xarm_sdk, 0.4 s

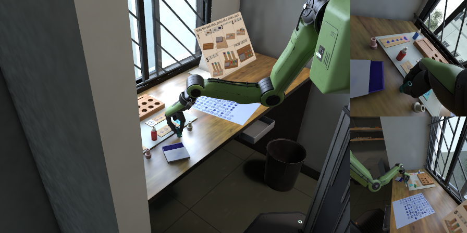R 514 -265 785, -17 5 -98, 90 -40 -18, 5, tips 15 35 124, 24 55 126, 6 55 125, -10 43 56. Base. Camera 546 762 1552, -2 -82 -57, -100 3 -2
arm.set_servo_cartesian([514.2, -264.9, 784.8, -169.8, 1.6, 66.2])
arm.set_gripper_position(41)
arm.move_thumb(14.5, 35.3, 124.0)
arm.move_index(24.3, 54.8, 126.2)
arm.move_middle(5.9, 54.9, 125.0)
arm.move_ring(-10.0, 42.7, 55.8)
base.move(0.0, 0.0, 0.0)

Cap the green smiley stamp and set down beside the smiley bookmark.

arm.set_servo_cartesian([510.6, -264.2, 782.8, -182.5, -0.5, 72.1])
arm.set_gripper_position(0)
arm.move_thumb(16.5, 47.3, 120.0)
arm.move_index(21.8, 46.3, 123.0)
arm.move_middle(5.8, 49.8, 122.0)
arm.move_ring(-10.0, 42.4, 55.6)
base.move(0.1, 0.0, 0.0)
